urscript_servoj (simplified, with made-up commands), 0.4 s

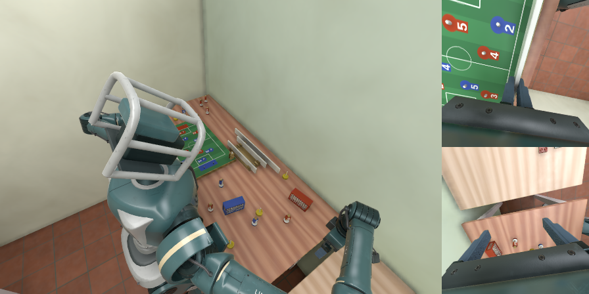R joints 120 65 -120 94 -78 87 -66, 461 -389 208, 0 0 -100, -100 -3 0, 110. L joints 96 121 -110 134 78 -81 -75, 201 447 85, 1 -1 -100, -100 -1 0, 7. Torso joints 387. Base. Camera 10 -395 925, 38 59 -72, 85 -53 1
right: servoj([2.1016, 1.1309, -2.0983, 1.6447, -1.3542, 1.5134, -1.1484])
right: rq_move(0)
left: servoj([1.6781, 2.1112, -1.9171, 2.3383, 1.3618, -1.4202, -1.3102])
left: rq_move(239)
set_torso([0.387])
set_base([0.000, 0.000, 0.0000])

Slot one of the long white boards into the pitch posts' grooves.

right: servoj([2.1021, 1.1305, -2.0981, 1.6455, -1.3542, 1.5138, -1.1472])
left: servoj([1.6724, 2.1067, -1.9277, 2.3368, 1.3465, -1.4106, -1.2995])
left: rq_move(254)
set_base([0.000, 0.000, 0.0002])
